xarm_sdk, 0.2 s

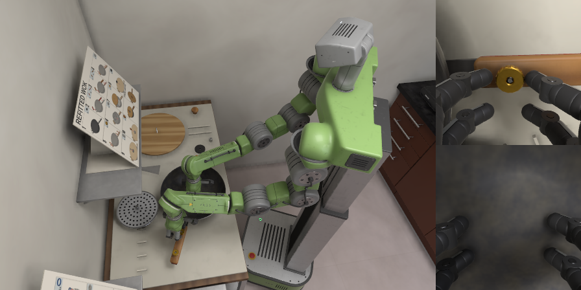R 491 148 31, 1 1 -100, -28 96 1, 71, tips 18 -43 146, 18 43 147, -18 43 146, -18 -43 147. L 485 362 102, 0 0 -100, -4 100 0, 29, tips 18 23 146, 18 -23 147, -18 -21 146, -18 22 146. Base. Camera 200 825 1327, 16 -61 -78, -96 -29 2
right.set_servo_cartesian([490.9, 148.1, 30.9, 179.7, 0.6, -163.8])
right.set_gripper_position(476)
right.move_thumb(18.3, -43.4, 146.4)
right.move_index(18.4, 43.3, 147.0)
right.move_middle(-18.4, 42.7, 146.5)
right.move_ring(-18.4, -42.6, 146.9)
left.set_servo_cartesian([485.4, 361.6, 101.6, -180.0, 0.0, -177.5])
left.set_gripper_position(196)
left.move_thumb(18.1, 22.6, 146.1)
left.move_index(18.4, -22.5, 146.6)
left.move_middle(-18.4, -21.4, 146.1)
left.move_ring(-18.4, 21.5, 146.4)
base.move(0.0, 0.0, 0.0)

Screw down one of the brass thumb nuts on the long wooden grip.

right.set_servo_cartesian([487.9, 146.1, 17.0, 179.8, 0.0, -163.7])
right.set_gripper_position(460)
right.move_thumb(18.1, -43.3, 146.6)
right.move_index(18.4, 40.8, 147.9)
right.move_middle(-18.4, 42.4, 146.5)
right.move_ring(-18.4, -35.3, 148.0)
left.set_servo_cartesian([484.1, 370.7, 100.8, -179.9, 0.0, -147.7])
left.set_gripper_position(201)
left.move_thumb(18.0, 22.6, 146.0)
left.move_index(18.4, -22.8, 146.5)
left.move_middle(-18.4, -21.8, 146.1)
left.move_ring(-18.4, 21.7, 146.1)
